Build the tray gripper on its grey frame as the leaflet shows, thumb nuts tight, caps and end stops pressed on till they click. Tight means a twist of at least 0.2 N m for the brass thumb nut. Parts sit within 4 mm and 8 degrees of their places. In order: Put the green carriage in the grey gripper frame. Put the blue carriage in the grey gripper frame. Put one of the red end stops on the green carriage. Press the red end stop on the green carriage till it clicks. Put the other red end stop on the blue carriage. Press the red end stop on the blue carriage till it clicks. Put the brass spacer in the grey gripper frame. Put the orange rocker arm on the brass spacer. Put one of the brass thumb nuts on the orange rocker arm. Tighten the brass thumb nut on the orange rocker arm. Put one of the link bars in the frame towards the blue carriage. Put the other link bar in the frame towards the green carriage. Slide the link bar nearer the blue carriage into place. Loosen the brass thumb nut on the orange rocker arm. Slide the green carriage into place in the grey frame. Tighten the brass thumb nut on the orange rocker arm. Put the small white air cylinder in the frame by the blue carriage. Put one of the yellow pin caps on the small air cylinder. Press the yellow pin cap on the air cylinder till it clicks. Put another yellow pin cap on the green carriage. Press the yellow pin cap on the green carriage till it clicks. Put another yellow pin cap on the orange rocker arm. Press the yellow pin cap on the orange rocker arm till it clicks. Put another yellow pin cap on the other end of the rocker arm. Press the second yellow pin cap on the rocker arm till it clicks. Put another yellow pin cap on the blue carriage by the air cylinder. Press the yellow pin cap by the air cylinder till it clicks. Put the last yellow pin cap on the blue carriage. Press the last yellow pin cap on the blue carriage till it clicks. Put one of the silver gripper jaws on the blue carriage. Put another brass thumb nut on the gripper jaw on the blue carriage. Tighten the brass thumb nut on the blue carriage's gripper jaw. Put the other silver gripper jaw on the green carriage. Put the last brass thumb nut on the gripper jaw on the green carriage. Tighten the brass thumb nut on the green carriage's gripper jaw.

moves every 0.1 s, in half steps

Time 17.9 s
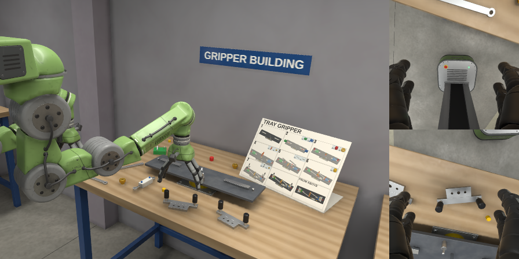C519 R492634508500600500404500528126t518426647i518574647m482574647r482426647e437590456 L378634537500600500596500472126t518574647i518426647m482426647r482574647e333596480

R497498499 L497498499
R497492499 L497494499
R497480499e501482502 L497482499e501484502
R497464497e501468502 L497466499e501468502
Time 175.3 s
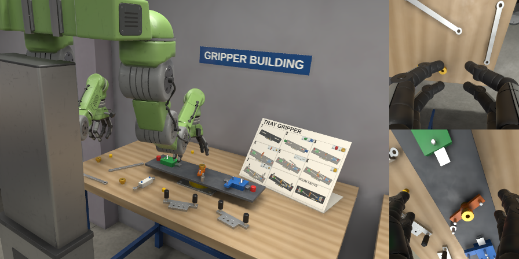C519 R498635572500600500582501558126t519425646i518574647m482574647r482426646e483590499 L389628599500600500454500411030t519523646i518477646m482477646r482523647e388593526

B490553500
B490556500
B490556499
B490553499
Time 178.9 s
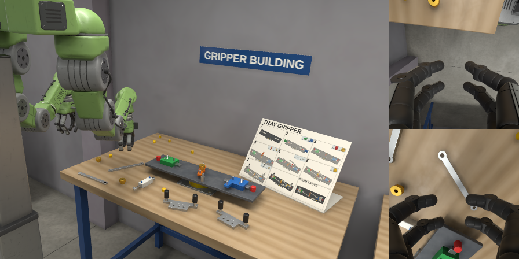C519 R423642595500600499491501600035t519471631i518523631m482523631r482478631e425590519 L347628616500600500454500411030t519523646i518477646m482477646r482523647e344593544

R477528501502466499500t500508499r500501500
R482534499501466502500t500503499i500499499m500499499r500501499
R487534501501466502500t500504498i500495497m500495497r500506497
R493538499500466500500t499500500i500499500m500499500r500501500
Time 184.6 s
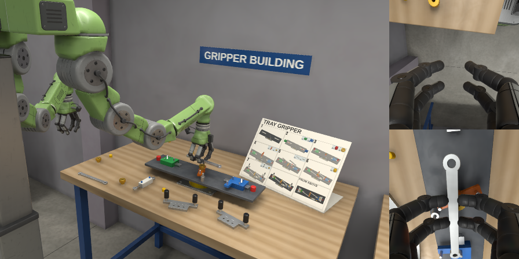C519 R513640564499600500559500581011t519486630i518512630m482512630r482486630e464589506 L347628616500600500454500411030t519523646i518477646m482477646r482523647e344593544

R580514468499528498500
R554520479501520497500
R528524488501512497500
R507516495501506497500
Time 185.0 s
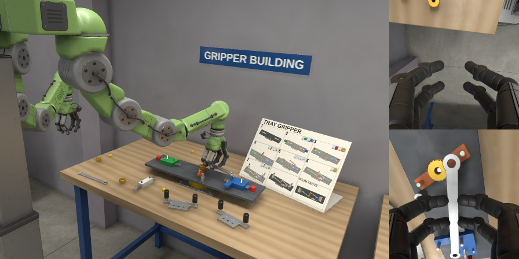C519 R526645560499600500571501570011t519486630i518512630m482512630r482486630e471585506 L347628616500600500454500411030t519523646i518477646m482477646r482523647e344593544

hold
hold
hold
hold
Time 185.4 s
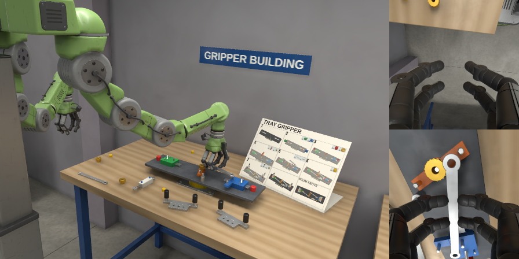C519 R526645560500600500572500570011t519486630i518512630m482512630r482486630e471586506 L347628616500600500454500411030t519523646i518477646m482477646r482523647e344593544

hold
R497498499
hold
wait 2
R504498505501500502500
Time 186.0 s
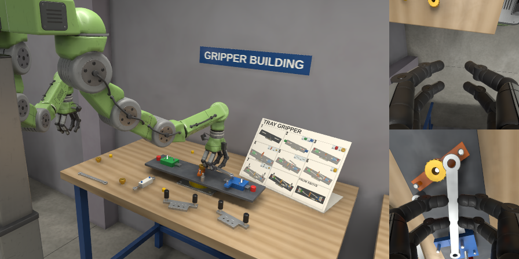C519 R526645560500600500572500570011t519486630i518512630m482512630r482486630e471586506 L347628616500600500454500411030t519523646i518477646m482477646r482523647e344593544

R509500511502500504500
R512500512503500503500
R509500511
R504504505
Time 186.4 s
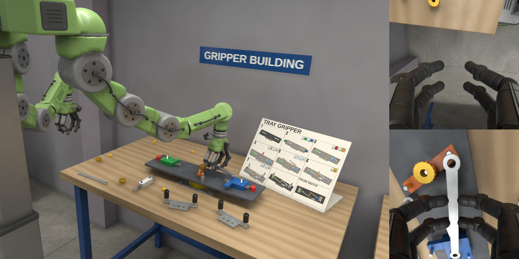C519 R529646563498600502572500570011t519486630i518512630m482512630r482486630e474582508 L347628616500600500454500411030t519523646i518477646m482477646r482523647e344593544

R502506499
hold
R499500498m500495497
R497502499
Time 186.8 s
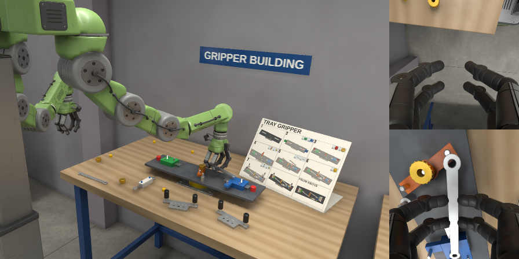C519 R529647563498600502572500570011t519486630i518512630m482512630r482486630e474582508 L347628616500600500454500411030t519523646i518477646m482477646r482523647e344593544

R497504499499500498500
R499506498497500497500t500501500
R499510498497500497500
R497512499
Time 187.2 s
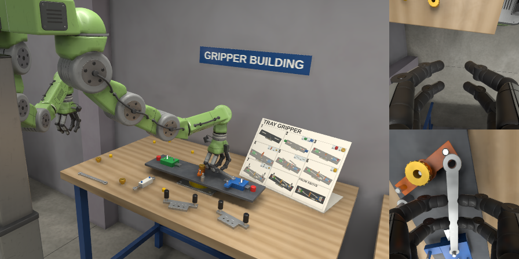C519 R529649563500600500572500569011t519486630i518512630m482512629r482486630e474582509 L347628616500600500454500411030t519523646i518477646m482477646r482523647e344593544

R497512497m500496498r500505497
hold
hold
hold
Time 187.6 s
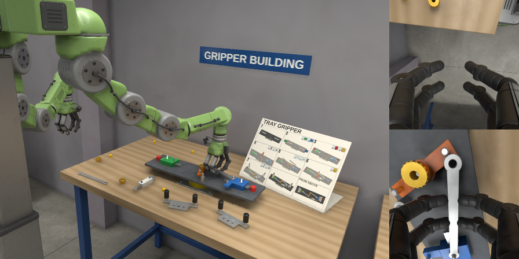C519 R529651563500600500572500569011t519486630i518513630m482512629r482486630e474582509 L347628616500600500454500411030t519523646i518477646m482477646r482523647e344593544

Rt500502499i500496498
Rt500501499i500497498m500497499r500504498
Ri500499500m500499500r500501500
Rt500499500i500501500m500501500r500499500
Rt500498500i500501500m500501500
Rt500497501i500502500m500502500r500498500
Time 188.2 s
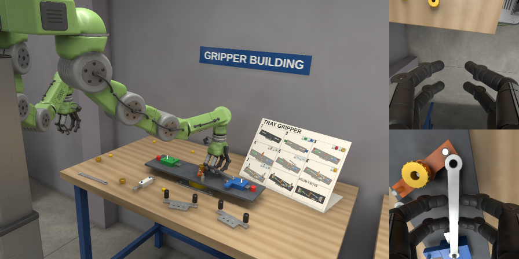C519 R529651563500600500572500569013t519485630i518514631m482513630r482485630e474582509 L347628616500600500454500411030t519523646i518477646m482477646r482523647e344593544

Rt500497501i500502500m500502500r500497500
Rt500497500i500504500m500503500r500496500
Rr500498500
R499498498m500503500
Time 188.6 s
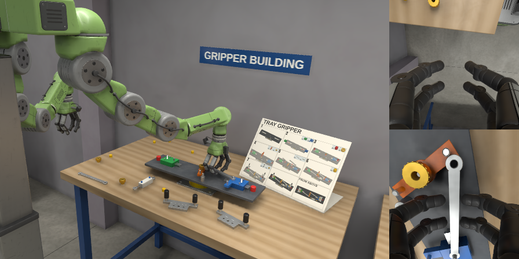C519 R529651563500600500572500570020t519481631i518518631m482516630r482482630e474582509 L347628616500600500454500411030t519523646i518477646m482477646r482523647e344593544

hold
Rr500499500
Rm500502500
Rm500501501
Rm500501501
hold
R497494497t500498500i500503499m500502500r500498500
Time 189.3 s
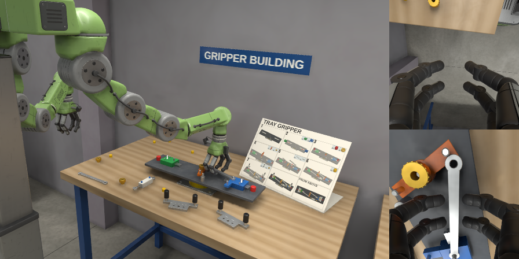C519 R529651563500600500572500570022t519481630i518519631m482519631r482481630e474582509 L347628616500600500454500411030t519523646i518477646m482477646r482523647e344593544

R495472498
R488450498500496500500i500502500
R462444498500474500500
R432452498500450500500
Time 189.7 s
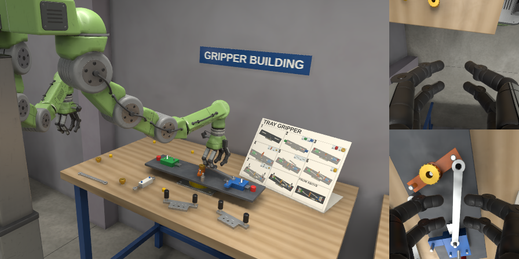C519 R526642563500600501566500575026t519479630i518521631m482521630r482479630e471584508 L347628616500600500454500411030t519523646i518477646m482477646r482523647e344593544

R410470499500438500500
R402488500498434501500
R398498500498432501500
R400500499498432501500
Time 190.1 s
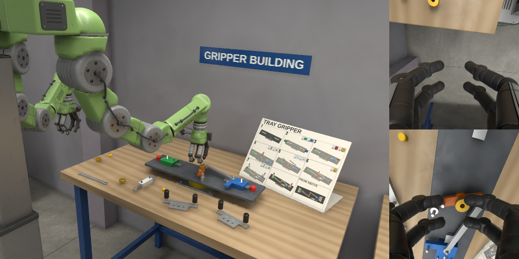C519 R506638563501600501525499597026t519479630i518521631m482521630r482479630e458592503 L347628616500600500454500411030t519523646i518477646m482477646r482523647e344593544

R400502499499432503500
R400502501499432503500
R398500500498432501500
R398500500498432501500
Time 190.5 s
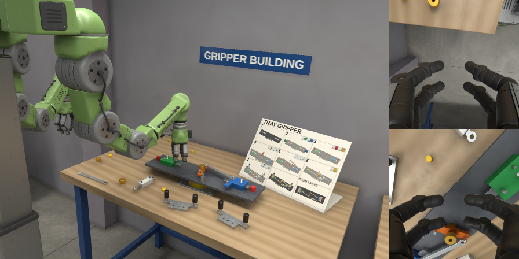C519 R484638564501600501475499597026t519479630i518521631m482521630r482479630e447596498 L347628616500600500454500411030t519523646i518477646m482477646r482523647e344593544

R400500499498432501500
R400500499499432503500
R400500499499432503500
R400500499499432503500
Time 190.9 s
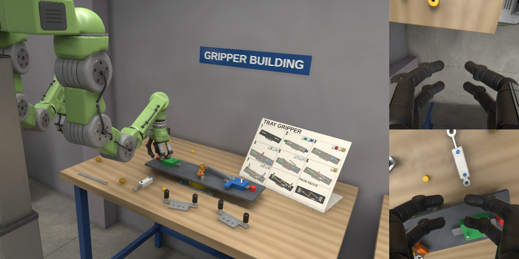C519 R463638564500600500431500572026t519479630i518521631m482521630r482479630e437598494 L347628616500600500454500411030t519523646i518477646m482477646r482523647e344593544

R402500500500434500500
R402500500500434500500
R402500498499434503500e471488488 Le501502502
R402500498499434503500
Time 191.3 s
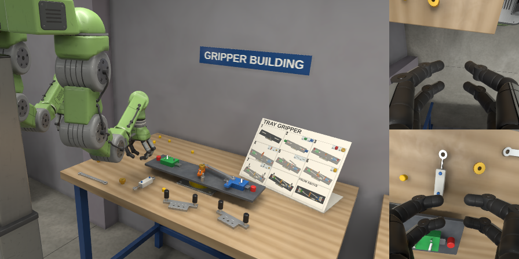C519 R441638564501600500405501530026t519479630i518521631m482521630r482479630e430597491 L347628616500600500454500411030t519523646i518477646m482477646r482523647e344593544

R402498498501434502500
R402500498501434502500
R402498498501434502500
R402498500501434502500
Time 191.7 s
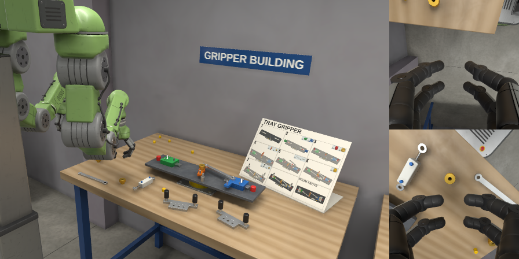C519 R420638565501600500402501480026t519479630i518521631m482521630r482479630e424595490 L347628616500600500454500411030t519523646i518477646m482477646r482523647e344593544

R404504499501434502500
R406512498501434502500
R416534496501434502500
R429556497501436502500
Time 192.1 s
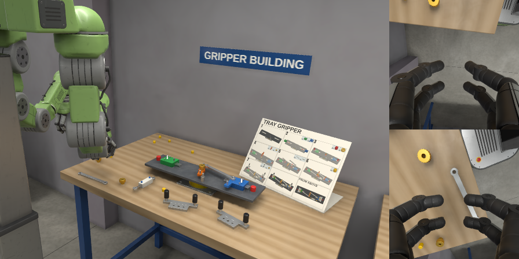C519 R399642565501600500424500435026t519479630i518521631m482521630r482479630e418595492 L347628616500600500454500411030t519523646i518477646m482477646r482523647e344593544

R455574497501442502500
R478580499501452502500
R493568499501472502500
R501550497
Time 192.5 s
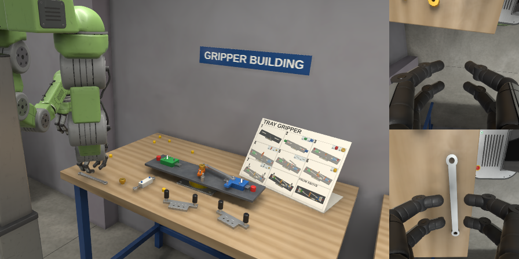C519 R392658565500600499451499413026t519479630i518521631m482521630r482479630e416599492 L347628616500600500454500411030t519523646i518477646m482477646r482523647e344593544

R503526497
R503508497
R501500497503500501500
hold
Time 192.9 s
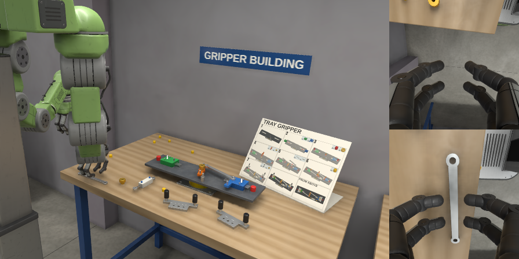C519 R393661565500600500451500413026t519479630i518521631m482521630r482479630e417600492 L347628616500600500454500411030t519523646i518477646m482477646r482523647e344593544

hold
hold
hold
R503498497
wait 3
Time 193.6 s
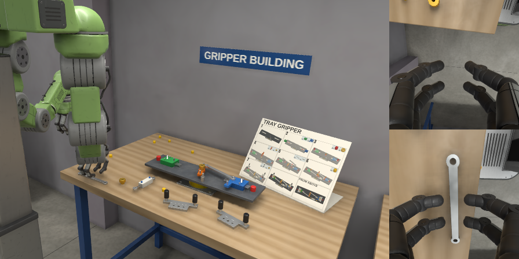C519 R393661565500600500451500413026t519479630i518521631m482521630r482479630e417600491 L347628616500600500454500411030t519523646i518477646m482477646r482523647e344593544

R503520497
R503538497
R503538497
R501524497
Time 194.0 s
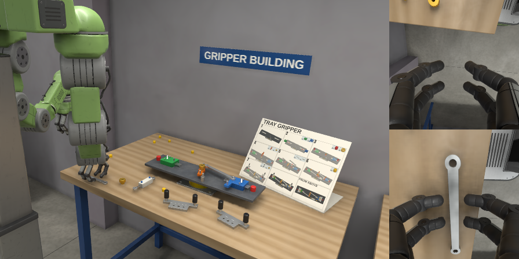C519 R393668565500600500451500413026t519479630i518521631m482521630r482479630e417601491 L347628616500600500454500411030t519523646i518477646m482477646r482523647e344593544

R501512497
hold
hold
Rt500506500i500495500m500495500r500504500
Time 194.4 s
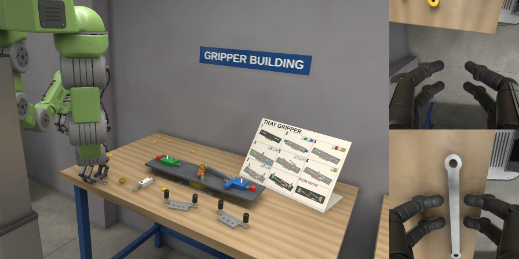C519 R393669565500600500451500413026t519479630i518521630m482521630r482479630e417602491 L347628616500600500454500411030t519523646i518477646m482477646r482523647e344593544

hold
Rr500504500
Rt500503500i500496500m500495500r500504500
Ri500496501r500504501
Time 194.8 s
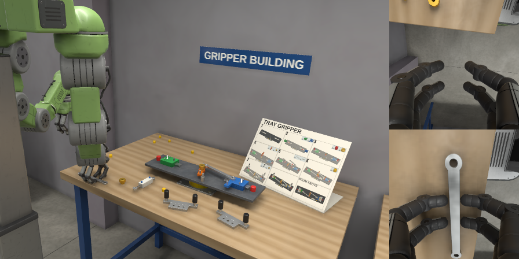C519 R393669565500600500451500413015t519485630i518516630m482516630r482483630e417602491 L347628616500600500454500411030t519523646i518477646m482477646r482523647e344593544

Ri500496501m500496501r500504501
Rt500498500i500496500m500495500r500504500
Rt500499500i500499500m500499500r500501500
Rt500502499i500497498m500497498r500503498
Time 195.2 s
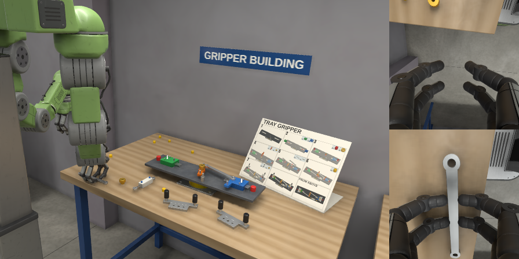C519 R393669565500600500451500413013t519484630i518513631m482513631r482486631e417602491 L347628616500600500454500411030t519523646i518477646m482477646r482523647e344593544

Ri500496497m500496497r500505497
R502498495
R500488496t500502499
R501470497
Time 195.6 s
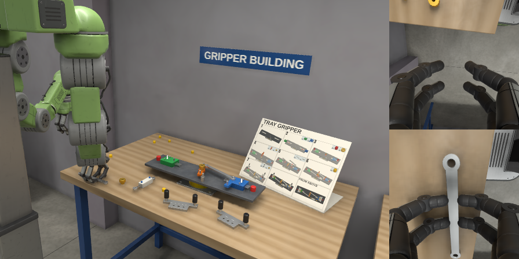C519 R393668565500600500451500413011t519486630i518512629m482512630r482486630e417602491 L347628616500600500454500411030t519523646i518477646m482477646r482523647e344593544

R501450497
R510432498500502500500
R523414499500506500500
R548410499499508498500
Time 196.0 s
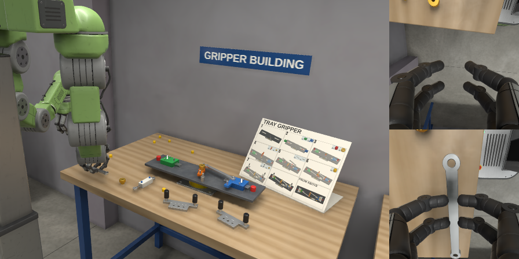C519 R396654565499600501449501414011t519486630i518512629m482512630r482486630e418599490 L347628616500600500454500411030t519523646i518477646m482477646r482523647e344593544

R574426499497508499500
R595448499498508501500
R608468500498508501500
R613484500499508498500
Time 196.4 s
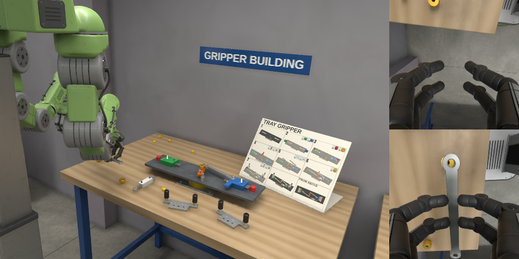C519 R414642565499600501444500417011t519486630i518512629m482512630r482486630e423596489 L347628616500600500454500411030t519523646i518477646m482477646r482523647e344593544

R613494500499508498500
R616498501499510498500
R616500501499510498500
R613500500499508498500
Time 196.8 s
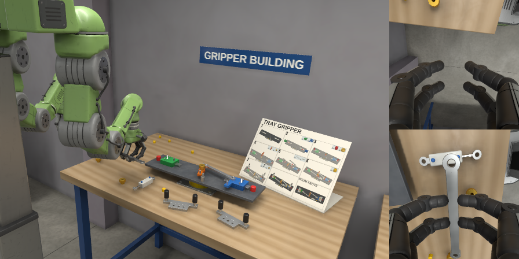C519 R438642566499600500439499421011t519486630i518512629m482512630r482486630e430594490 L347628616500600500454500411030t519523646i518477646m482477646r482523647e344593544

R613498500499508498500
R613498500501508497500
R612500498501508497500
R612500498501508497500
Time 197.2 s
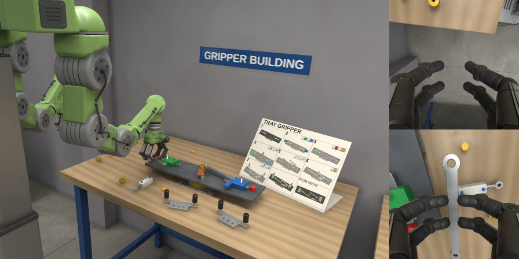C519 R463642566499600500434499425011t519486630i518512629m482512630r482486630e438593494 L347628616500600500454500411030t519523646i518477646m482477646r482523647e344593544

R613498500502510499500
R610500499500510500500
R604504500499508498500
R585508501501506497500
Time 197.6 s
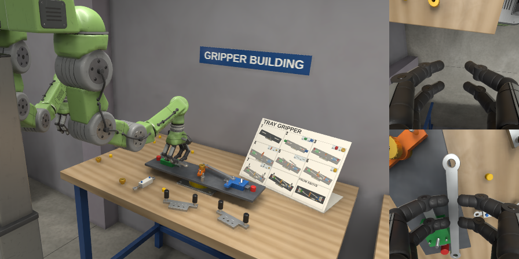C519 R486643566499600499430499429011t519486630i518512629m482512630r482486630e448589500 L347628616500600500454500411030t519523646i518477646m482477646r482523647e344593544

R558512499501504497500
R530510498
hold
R501498497
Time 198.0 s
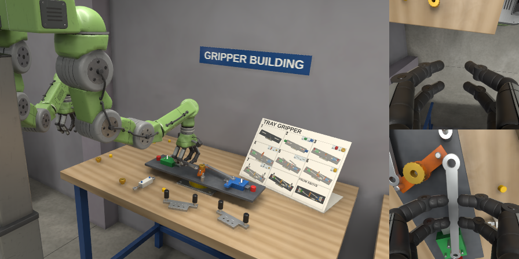C519 R495645567499600500428499430011t519486630i518512629m482512630r482486630e452588502 L347628616500600500454500411030t519523646i518477646m482477646r482523647e344593544

hold
R499498498502502499500
Rt500503499i500497500
hold
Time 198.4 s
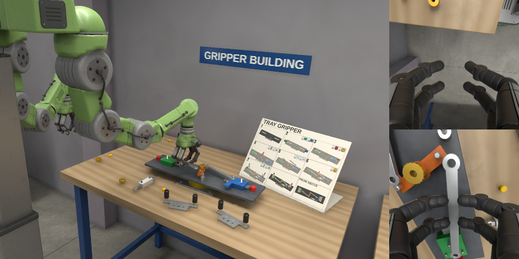C519 R495645567500600500428500431011t519486630i518512630m482512630r482486630e452588502 L347628616500600500454500411030t519523646i518477646m482477646r482523647e344593544

R503502503499500498500
R511504511497500497500
R514506513497500497500
R508508508
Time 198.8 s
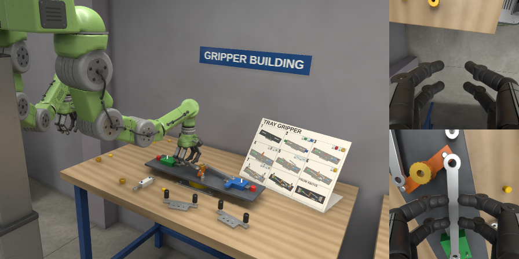C519 R497646569501600498428500431011t519486630i518513631m482512630r482486630e454587505 L347628616500600500454500411030t519523646i518477646m482477646r482523647e344593544

R500508500499500498500t500502498i500496498
R498504496
R498502496
R498504496503500501500
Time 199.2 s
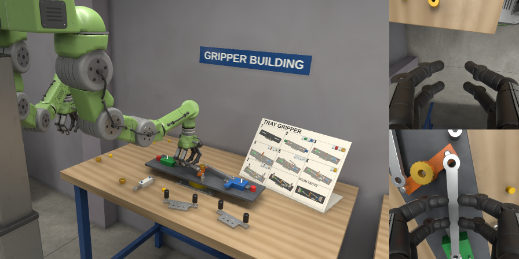C519 R497647569502600498428500431010t519486629i518512630m482513630r482486630e454587505 L347628616500600500454500411030t519523646i518477646m482477646r482523647e344593544

R499506498503500503500
R501510497503500503500
R501512497
R500514496
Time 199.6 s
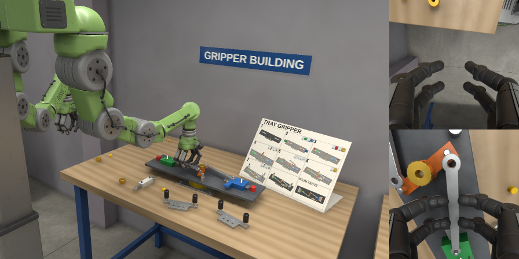C519 R497649569500600500428500431010t519486629i518512630m482512629r482487629e454588505 L347628616500600500454500411030t519523646i518477646m482477646r482523647e344593544

R500514496
hold
hold
R498506496
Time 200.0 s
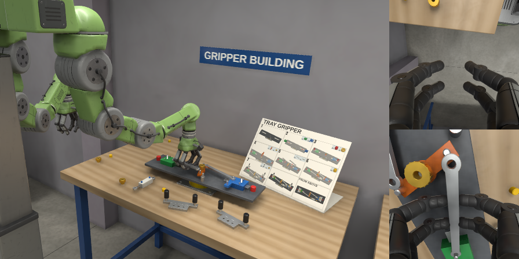C519 R497650569501600500428500431010t519486629i518512630m482513629r482487629e454588505 L347628616500600500454500411030t519523646i518477646m482477646r482523647e344593544

hold
Rt500501500i500498499m500498500r500502500
Rt500501500i500499500m500499500r500501500
Rt500499500i500501500m500501500r500499500
Rt500498500i500502500m500502500r500498500
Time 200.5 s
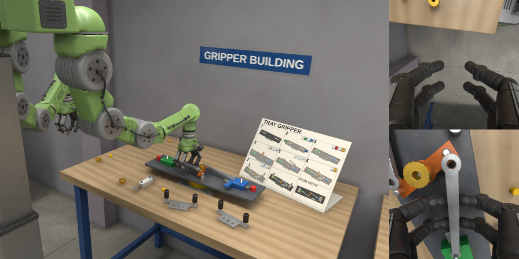C519 R497651569500600500428500431012t519485629i518513630m482514630r482486630e454588505 L347628616500600500454500411030t519523646i518477646m482477646r482523647e344593544

Rt500497500i500503500m500502500r500498500
Rt500497500i500503500m500503500r500497500
hold
Ri500503500m500503500r500498500
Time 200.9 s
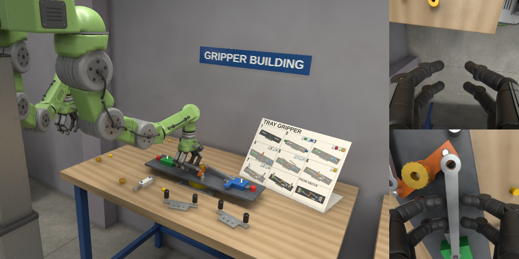C519 R497651569500600500428500431018t519482629i518516630m482517630r482483630e454589504 L347628616500600500454500411030t519523646i518477646m482477646r482523647e344593544

Rt500499501i500503500
Rm500502501r500498501
Rt500499501
hold
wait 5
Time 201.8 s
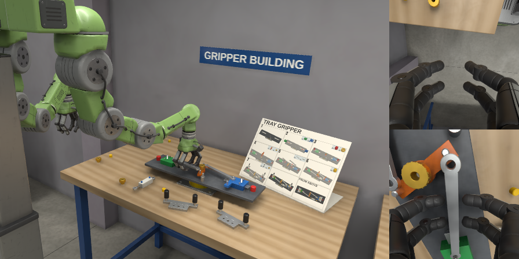C519 R497651569500600500428500431022t519481630i518519630m482519631r482481630e454589504 L347628616500600500454500411030t519523646i518477646m482477646r482523647e344593544

R497494499498500496500
R497490499496500491500
R499490498493498490500
R499492498494498492500
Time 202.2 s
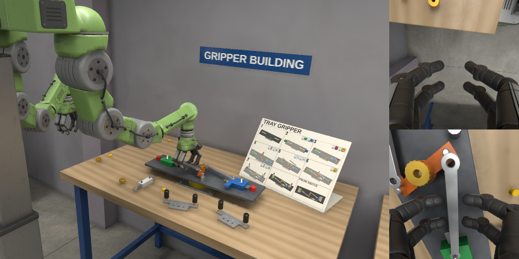C519 R497650569505600497428502430022t519481630i518519630m482519631r482481630e453588505 L347628616500600500454500411030t519523646i518477646m482477646r482523647e344593544

R500494500498498494500
hold
R501498497499500498500
hold
